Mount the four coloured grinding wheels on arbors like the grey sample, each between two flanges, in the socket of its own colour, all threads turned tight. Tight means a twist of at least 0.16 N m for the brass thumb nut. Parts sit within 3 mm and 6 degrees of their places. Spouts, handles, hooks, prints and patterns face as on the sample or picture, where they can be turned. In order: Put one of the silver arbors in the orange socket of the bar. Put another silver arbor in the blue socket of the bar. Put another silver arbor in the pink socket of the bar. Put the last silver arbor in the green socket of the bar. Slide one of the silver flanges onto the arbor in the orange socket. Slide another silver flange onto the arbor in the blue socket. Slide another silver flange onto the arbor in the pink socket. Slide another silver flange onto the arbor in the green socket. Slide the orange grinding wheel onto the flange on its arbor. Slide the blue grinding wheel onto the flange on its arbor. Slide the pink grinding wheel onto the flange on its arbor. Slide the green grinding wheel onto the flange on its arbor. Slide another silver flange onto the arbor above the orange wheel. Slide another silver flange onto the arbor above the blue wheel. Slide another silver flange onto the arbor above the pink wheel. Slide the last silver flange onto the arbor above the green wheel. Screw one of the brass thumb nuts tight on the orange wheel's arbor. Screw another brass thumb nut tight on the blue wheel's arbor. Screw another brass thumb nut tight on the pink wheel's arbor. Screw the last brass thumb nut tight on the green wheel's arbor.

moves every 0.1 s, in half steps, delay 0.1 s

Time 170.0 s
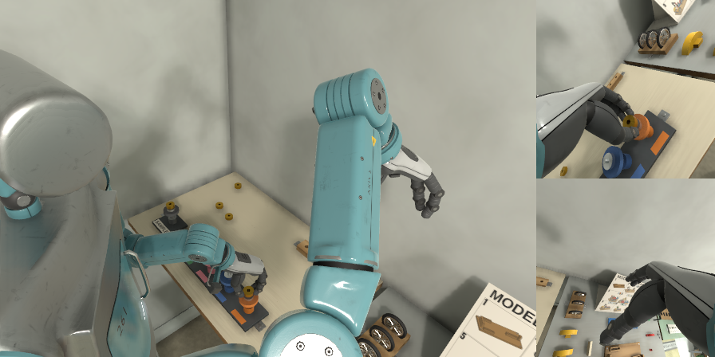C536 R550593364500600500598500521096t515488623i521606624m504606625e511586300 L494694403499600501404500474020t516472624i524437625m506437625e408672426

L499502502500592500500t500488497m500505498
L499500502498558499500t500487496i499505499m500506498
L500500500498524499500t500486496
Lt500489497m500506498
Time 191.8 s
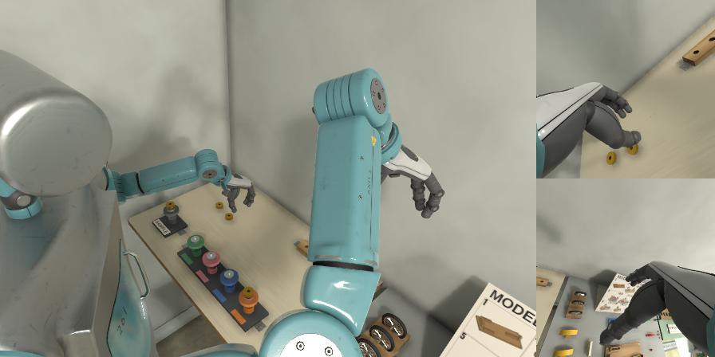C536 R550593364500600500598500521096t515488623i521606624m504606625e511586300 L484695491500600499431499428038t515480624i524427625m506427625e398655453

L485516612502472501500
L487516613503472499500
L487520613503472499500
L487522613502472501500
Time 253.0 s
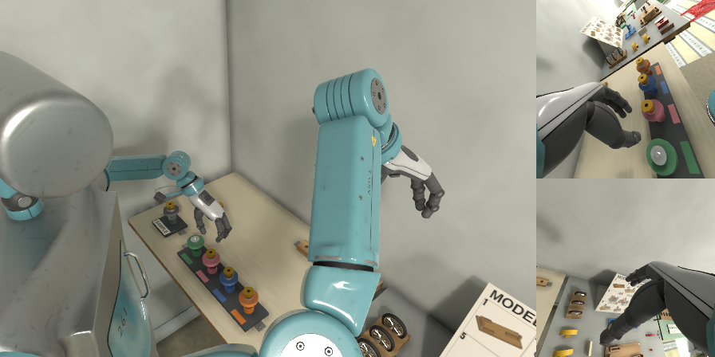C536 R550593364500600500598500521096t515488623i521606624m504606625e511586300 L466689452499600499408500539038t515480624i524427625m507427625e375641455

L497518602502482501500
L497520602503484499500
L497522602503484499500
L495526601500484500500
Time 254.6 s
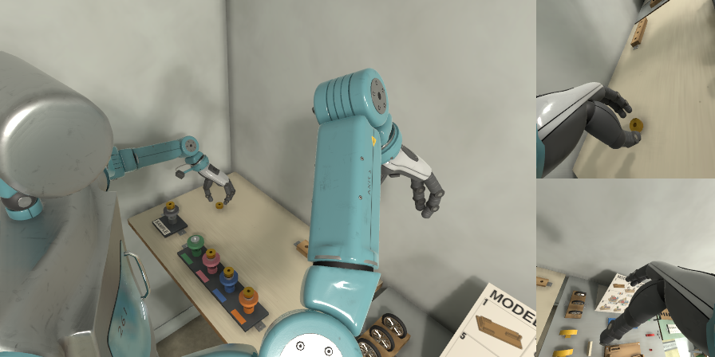C536 R550593364500600500598500521096t515488623i521606624m504606625e511586300 L464707509499600500400499508038t515480624i524427625m507427625e394643463

L500522500
L500526500
L500522500
L500516500
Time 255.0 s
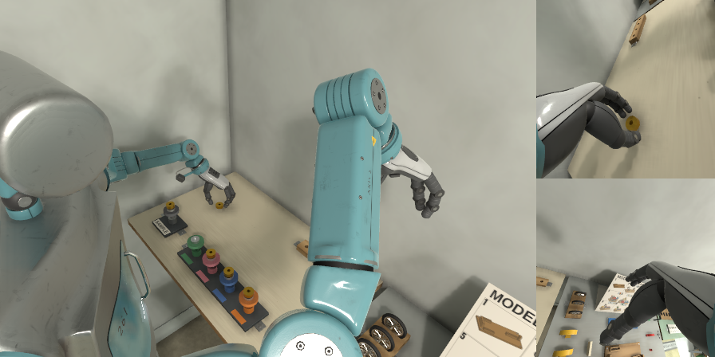C536 R550593364500600500598500521096t515488623i521606624m504606625e511586300 L464712509499600500400499508038t515480624i524427625m507427625e396645462

L500512500
hold
hold
L500502500
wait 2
Lt500496500i500505500m500505500
hold
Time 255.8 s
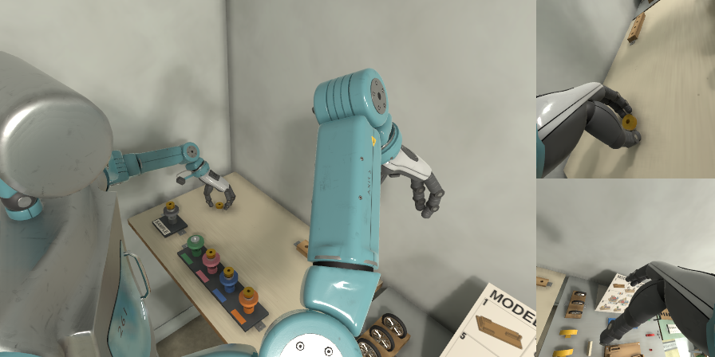C536 R550593364500600500598500521096t515488623i521606624m504606625e511586300 L464713509499600500400499508038t515480624i524427625m507427625e397645462

Lt500496500m500505500
L500502500500500500500t500496500i500505500m500505500
Lt500496500i500505500m500505500
Lt500496500i500505500m500505500
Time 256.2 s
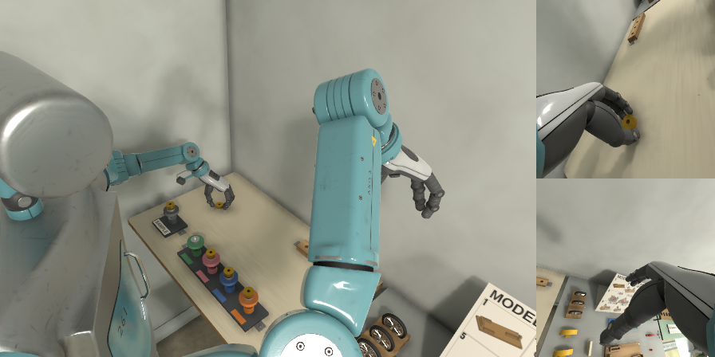C536 R550593364500600500598500521096t515488623i521606624m504606625e511586300 L464713509499600500400499508027t515475624i524432626m507434625e397645462

Lt500496500i499506500m500505500
Lt500501500i499506500m500499500
Li500506500m500499500
L498500499t500495499i500502499m500503499
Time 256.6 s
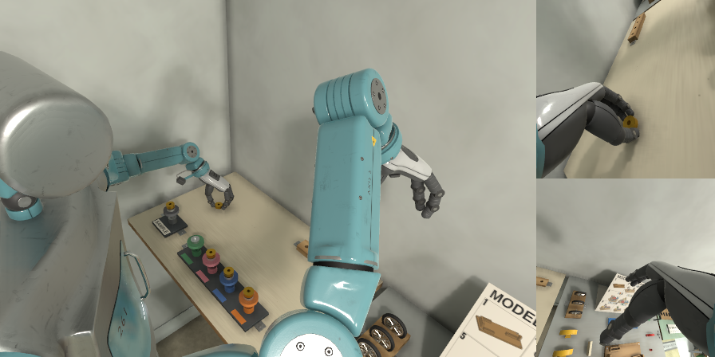C536 R550593364500600500598500521096t515488623i521606624m504606625e511586300 L464713509499600500400499508023t515475625i524437626m507436626e397645462

L496488491t501488497i499503498m499506498
L494472477t501484496i499504498m499507497
L491458452t501487497m500506498
L487452428t500489498m500506498
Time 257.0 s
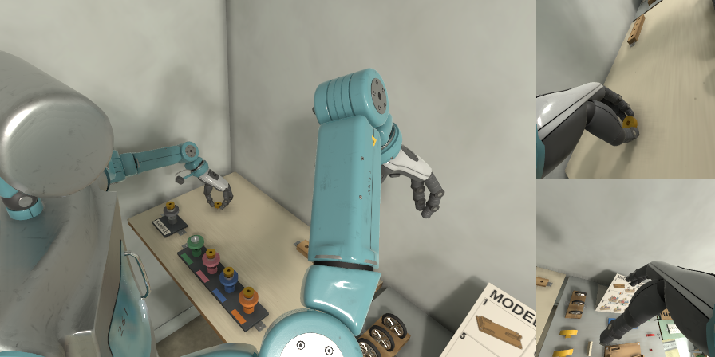C536 R550593364500600500598500521096t515488623i521606624m504606625e511586300 L463710506499600500400499508019t516472624i524438625m506436625e390644461

L483454410m500507498
L482456403t500487497i499505498
L481460401m500508497
L480462400
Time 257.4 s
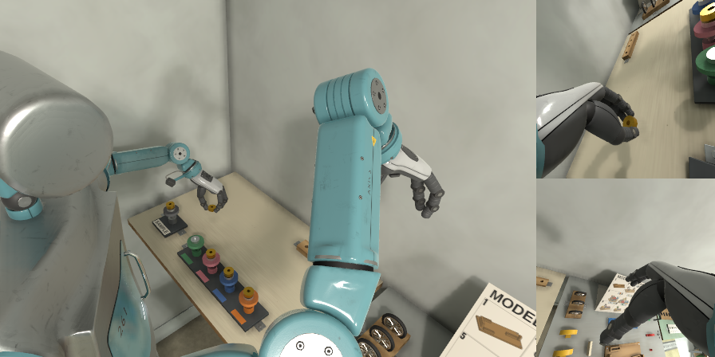C536 R550593364500600500598500521096t515488623i521606624m504606625e511586300 L460700487499600500400499508019t515472624i524439625m506436626e374641454

L480464398i499505499
L481468396
L482474399
L481480405
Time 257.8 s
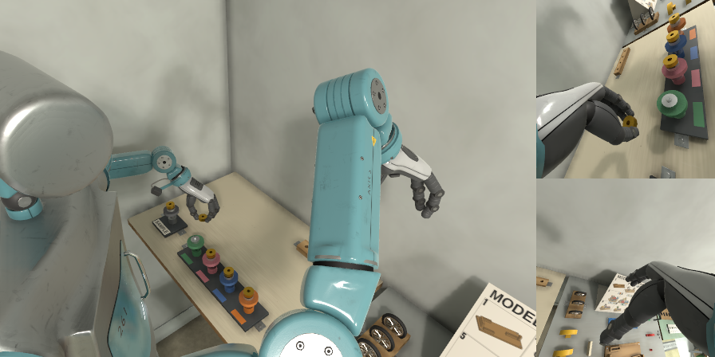C536 R550593364500600500598500521096t515488623i521606624m504606625e511586300 L455693466499600500400499508019t515472624i524439625m507436626e364640444

L485492425
L492502446
L497504471
Lt500491498i499503499m499506498
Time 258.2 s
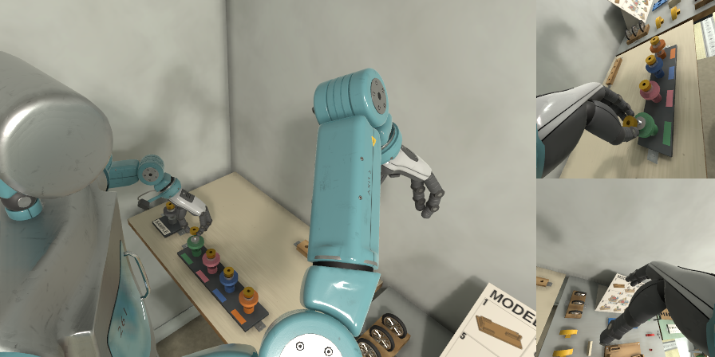C536 R550593364500600500598500521096t515488623i521606624m504606625e511586300 L452692452499600500400499508019t515472624i524439625m507436626e360641438

hold
hold
hold
hold
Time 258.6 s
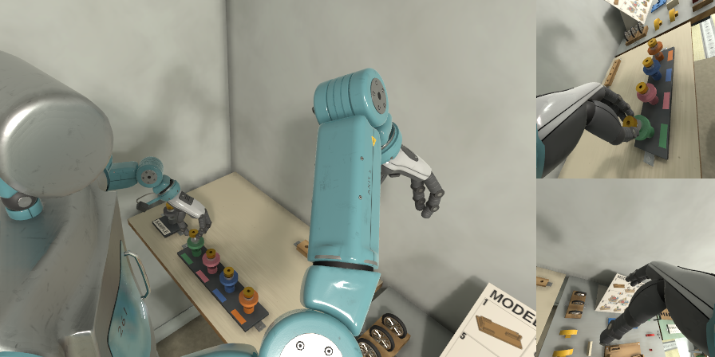C536 R550593364500600500598500521096t515488623i521606624m504606625e511586300 L452692451499600500400499508020t515472624i523438625m506436626e360641438

L503502499
L504504497
L503506499
L502508501
L500508500
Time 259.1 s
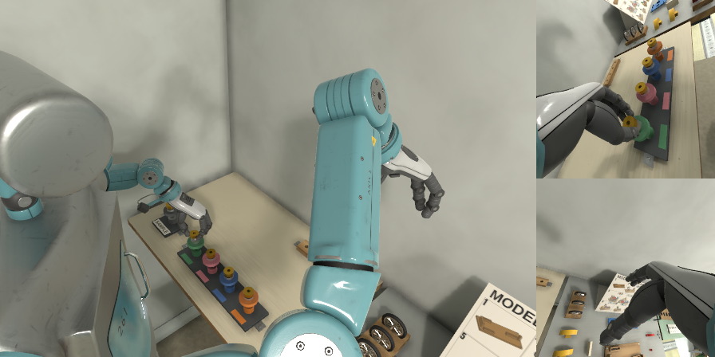C536 R550593364500600500598500521096t515488623i521606624m504606625e511586300 L453693451499600500400499508020t515472624i523438625m506436626e360642438

L500508500
L500506500
hold
hold
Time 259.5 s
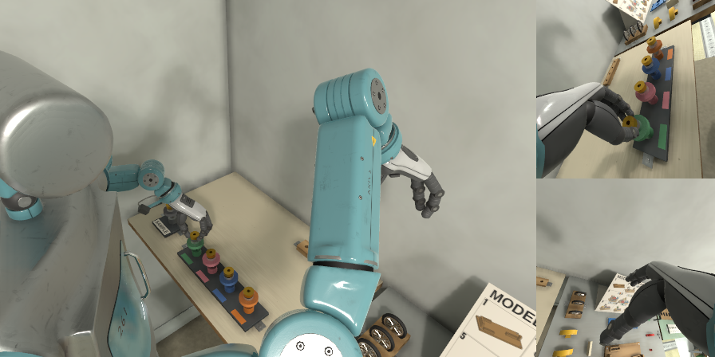C536 R550593364500600500598500521096t515488623i521606624m504606625e511586300 L453694451499600500400499508020t515472624i523438625m506436626e360642438

L498502499500538500500t499488497i500504499m500507497
L498504499500578500500t499487497m500508497e525450583
L501504503500596500500t499487496
L502502501498590499500
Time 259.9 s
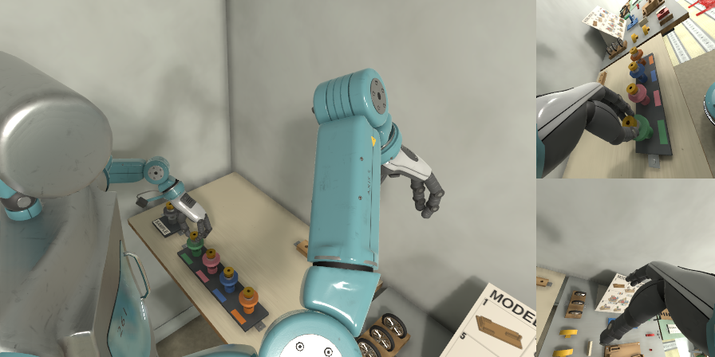C536 R550593364500600500598500521096t515488623i521606624m504606625e511586300 L453694451499600501413499549019t516472624i524439625m506437625e365634451

L500502500498560499500
hold
hold
hold
